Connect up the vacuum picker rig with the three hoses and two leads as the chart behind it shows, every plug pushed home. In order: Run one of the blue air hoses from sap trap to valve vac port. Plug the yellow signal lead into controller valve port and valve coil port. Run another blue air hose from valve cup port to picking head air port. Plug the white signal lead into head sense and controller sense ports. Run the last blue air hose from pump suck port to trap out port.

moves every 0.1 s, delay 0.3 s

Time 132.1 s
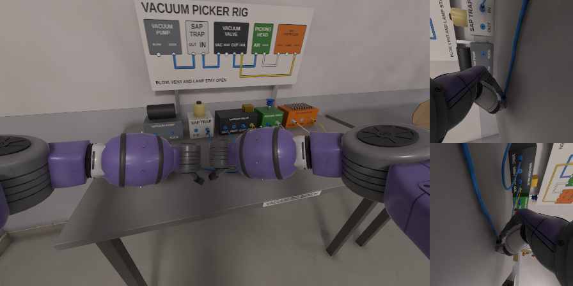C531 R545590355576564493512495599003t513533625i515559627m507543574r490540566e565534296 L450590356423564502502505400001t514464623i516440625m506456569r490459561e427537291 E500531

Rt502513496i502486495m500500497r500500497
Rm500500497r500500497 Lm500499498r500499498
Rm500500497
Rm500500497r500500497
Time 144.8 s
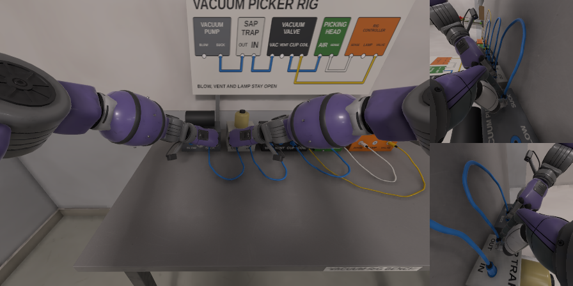C531 R524581384499565576400499499000t515537623i517558626m507545562r489544556e576515291 L496581384502565576400500503000t516462623i516441625m506455562r490456556e441513293 E500531

hold
hold
R502500507t502522491i503476490 L497501507500499500500t501480492i503522491e496506501
R501500505t500499500i500499500 L498501505t500501500i500501500e494504499
R501500503i499501500 L498501504i501499500e496503500
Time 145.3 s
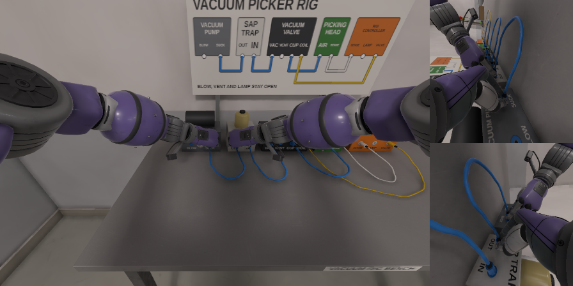C531 R524581384499565576400499499000t515537623i517559626m507545562r489544556e576515291 L496581384502565576400500503000t517462623i516440625m506455562r490456556e441513293 E500531

R501501502t499499500i499502500 L499501503t500501500i501499500e499501500
R500501500t499499499i499501499 L500501500t500502500i501499500
R500499498t500498499i500502499 L500499498t500503500i500499500
Rt500491500i499508499m500499504r500498504 L500499498t499512500i499492499m500501504r500502504
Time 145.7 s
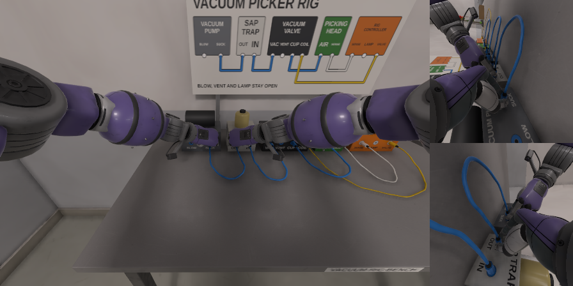C531 R524581384499564577400500499003t516535624i517561626m507545562r489544556e576514290 L496581384502565576400500502002t518463623i516437626m506455562r490456556e440514292 E500531

Rt500489501i499511500m500499507r500499505 Lt499511501i499491499m500501506r500503506
R500501500t500492501i499507500m500498508r500499505 Lt498509501i499493500m500500507r500503507
Ri499502500m499500506r501499505 Li500500501m500500506r500501506
Rm499500505r501499504 Lm500500505r500500504
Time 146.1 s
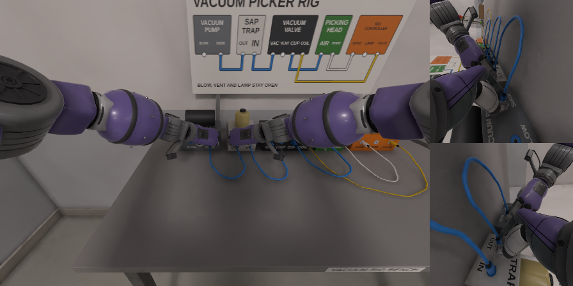C531 R524580383499564577400500499011t515530623i516566625m507544565r489542558e577513290 L496580384502565576400500502011t517470623i516432625m506456564r490458558e439513292 E500531

Ri500499500m500500502r500498504 Lm500501504
R500497499m500500502 L500496499m500500502r500500501
R500490497 L500490497m500500502r500500501
R502482493500503500500r500500501 L498482493500497500500
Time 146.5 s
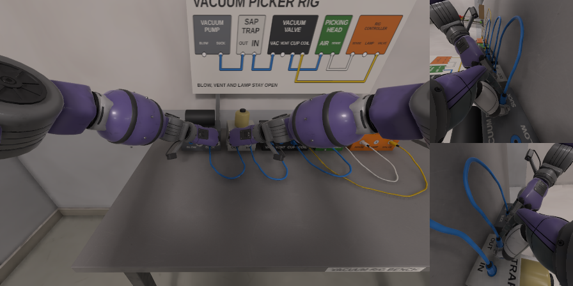C531 R524580383499564577400500499018t515524624i515571625m506543573r490541564e577513290 L496580383502565576400500502019t515476624i516430626m506456572r490460565e439513292 E500531

R505476487500507500500 L495477487500493500500
R509476482500511500500t500504500i500496500 L490476482500488500500t500496500i500506499
R514479477499515500500 L484479477500484500500
R517484474499516500500i500496500 L477484474499484500500t500496500e469485483
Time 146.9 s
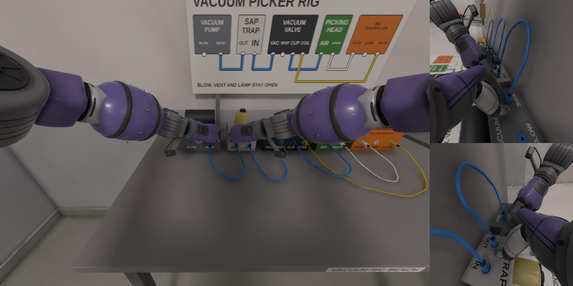C531 R525575381502564577400500503018t515524624i515571625m506543574r490540566e578510288 L495575381499564576400500499018t515477624i516430626m506457574r490459566e438509291 E500531

R521484471498515500500t500499500i500499500 L468484471498485499500t500499500i500501500e459491479
R524484470498513501500t500505499i500494499r500500499e523483475 L462484469498487499500t500492498i500507498m500500498r500500499e454498476
R525485470497511501500t499500500i500498500r501500500e527490474 L460485470497489500500t500499500i499500500m500500499r500501500e454504474
R525484471497510501500t500503499i500496499e528494473 L459484471497489500500t501492498i501507498m500500499r500500499e455509472
